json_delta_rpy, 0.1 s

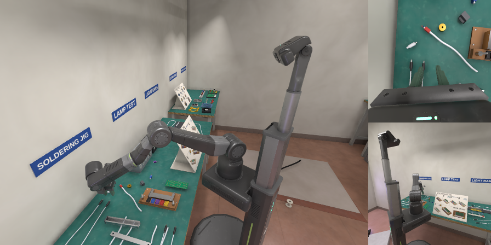R 487 559 873, 16 -23 -96, -76 -65 2, 32. Base. Camera -329 799 1666, 62 -65 -43, -73 -69 -1

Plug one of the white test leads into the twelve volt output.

{"arm": {"position": {"x": 4.2, "y": 4.2, "z": -6.1}, "rotation": {"roll": 0.0, "pitch": -0.1, "yaw": -2.5}}}
